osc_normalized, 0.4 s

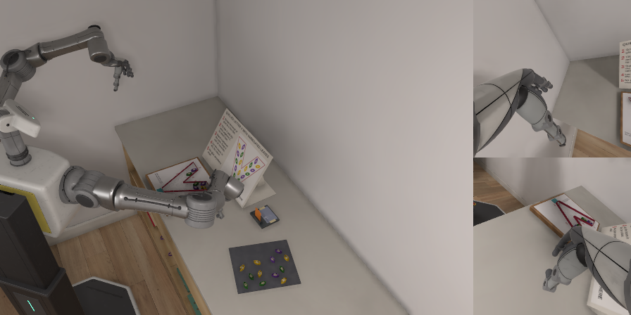R 412 -560 52, -15 -5 -99, 51 85 -12, 19, tips 16 26 122, 17 76 123, 7 47 80, -11 43 71. L 671 -54 492, 0 0 -100, -100 0 0, 104, tips 9 10 133, 25 -112 135, 6 -113 135, -11 -113 131. Base. Camera -747 -995 1547, 70 20 -68, 29 -96 1

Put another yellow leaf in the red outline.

[-0.420, -0.391, -0.018, -0.054, 0.011, 0.159, 0.63, 0.000, 0.000, 0.000, 0.000, 0.000, 0.000, 0.000, 0.000, 0.000, 0.000, 0.000, 0.000, 0.000, 0.000, 0.000, 0.000, 0.000, 0.000, -1.00, 0.000, 0.000, 0.000, 0.000, 0.000, 0.000, 0.000, 0.000, 0.000, 0.000, 0.000, 0.000, 0.000, 0.000, 0.000]
